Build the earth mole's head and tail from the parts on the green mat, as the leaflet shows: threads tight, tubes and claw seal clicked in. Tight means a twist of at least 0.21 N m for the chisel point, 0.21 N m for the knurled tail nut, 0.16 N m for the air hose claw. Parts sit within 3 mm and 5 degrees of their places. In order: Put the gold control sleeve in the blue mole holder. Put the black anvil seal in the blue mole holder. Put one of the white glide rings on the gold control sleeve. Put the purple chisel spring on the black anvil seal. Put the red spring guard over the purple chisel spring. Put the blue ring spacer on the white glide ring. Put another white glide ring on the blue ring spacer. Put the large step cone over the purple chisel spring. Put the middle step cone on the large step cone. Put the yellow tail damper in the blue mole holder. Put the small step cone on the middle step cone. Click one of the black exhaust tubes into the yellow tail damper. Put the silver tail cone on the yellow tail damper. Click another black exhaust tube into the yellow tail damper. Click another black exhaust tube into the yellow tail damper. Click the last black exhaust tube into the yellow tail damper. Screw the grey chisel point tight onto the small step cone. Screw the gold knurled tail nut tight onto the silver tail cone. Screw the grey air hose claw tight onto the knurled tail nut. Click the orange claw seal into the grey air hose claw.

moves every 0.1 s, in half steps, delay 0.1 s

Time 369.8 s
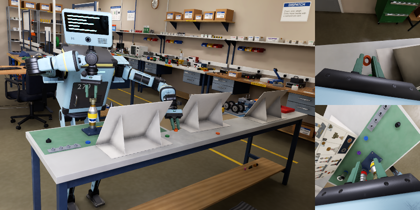C515 R412592609500600500400500499036e337553603 L540637638522573435405500469023e509587747

L466404542
L467404544
L467404544
L463408541501502502500
L458408540501504502500e502460536
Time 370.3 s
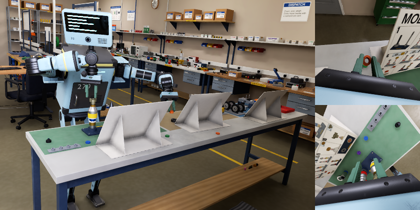C515 R412592609500600500400500499036e337553603 L531608651522573435405500469023e512575763

L445412538501506502500
L430424535501510502500
L412440527500516500500
L400460517500520500500
L390478509501524502500
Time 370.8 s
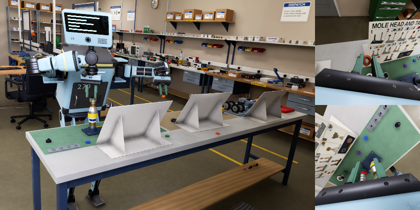C515 R412592609500600500400500499036e337553603 L515589659517573433403500476023e512569769

L387490504501526502500
L387498495500526500500e501494474
L385500491500526500500e502494462
L386500486500526500500e502492455
L386502481501526502500
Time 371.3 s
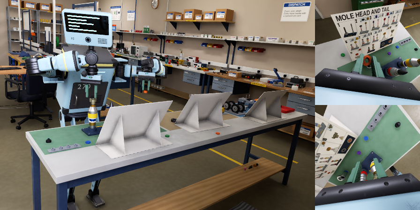C515 R412592609500600500400500499036e337553603 L481586659500573432400500501023e512567762

L387500478501526502500
L390502475500524500500
L389502470500524500500
L389502470502526499500e484492410
L390504472500526500500e480492415
